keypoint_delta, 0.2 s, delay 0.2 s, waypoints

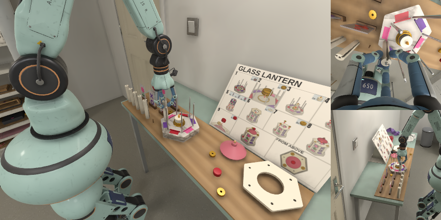R -32 379 582, 1 100 -1, 38 -1 -93, 17, tips 0 -16 146, 15 8 146, -15 8 146. Base. Camera 513, -4 58 81, 100 7 0

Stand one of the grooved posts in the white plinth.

R500500500496501509504501491t500496500i504502500m496502500 B500500500
